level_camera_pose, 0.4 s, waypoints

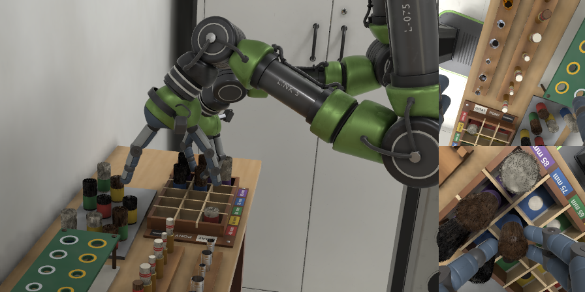R -11 597 1420, 0 100 0, 72 0 -69, 26, tips 0 -22 145, 12 21 146, -12 21 147. L -56 453 1043, 0 100 0, -99 0 -13, 126, tips 0 75 145, 12 -74 147, -12 -74 147. Base. Camera 675, 2 36 93, 100 -5 0
R497649605500600500572500431026t500500500i500500500m500500500 L486613511500600500401500487126t500500500i500500500m500500500 B500500500

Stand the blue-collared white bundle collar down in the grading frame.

R497648605500600500572500431032t500497500i500504500m500504500
